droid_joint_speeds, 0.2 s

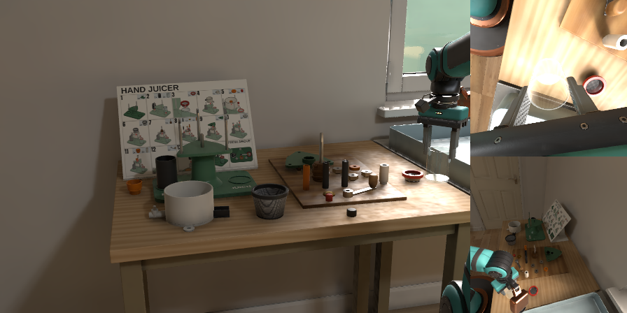R joints 21 -21 127 0 74 40, 406 -132 122, 0 0 -100, 87 50 0, 56. Camera -672 712 505, 92 -25 -29, -27 -96 -3

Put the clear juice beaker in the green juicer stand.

[-0.50, 0.05, -0.27, 0.01, 0.21, 0.55, 0.56]
